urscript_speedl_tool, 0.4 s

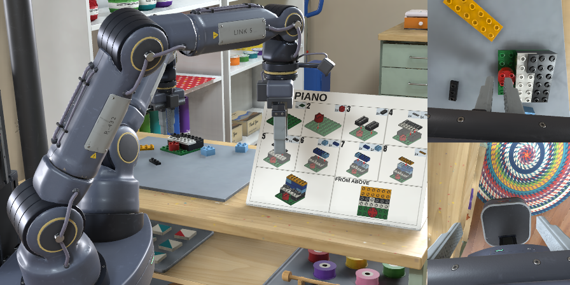R 119 385 1331, 0 100 0, -13 0 -99, 110. L -157 563 2075, 0 100 1, 77 -1 64, 14. Base. Camera 642, -1 28 96, 100 3 0

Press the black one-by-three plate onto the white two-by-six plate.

speedl(in_tool([0.000, 0.000, 0.000, 0.00, 0.00, 0.00]), a=5) # right
rq_move(0) # right
speedl(in_tool([-0.096, -0.175, 0.043, 0.01, 0.00, 0.31]), a=5) # left
rq_move(221) # left
set_base([0.000, 0.000, 0.000])
